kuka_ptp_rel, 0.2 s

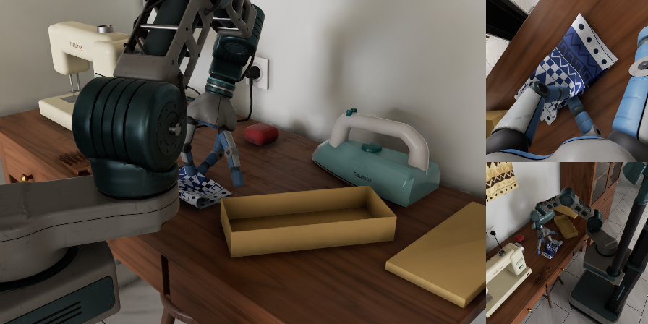R joints 25 -50 44 87 -31 69 53, 479 156 34, -42 0 -91, 91 0 -42, 0, tips 0 -7 156, 124 0 138, 0 11 157, -124 0 138. Torso joints 507. Camera -127 -642 488, 62 67 -40, 73 -68 -1

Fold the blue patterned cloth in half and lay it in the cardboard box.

SET_thumb({thumb_x 0.0, thumb_y -7.8, thumb_z 2.0})
SET_index({index_x -3.7, index_y 0.0, index_z 3.0})
SET_middle({middle_x 0.0, middle_y 5.9, middle_z 1.3})
SET_ring({ring_x 3.7, ring_y 0.0, ring_z 3.0})
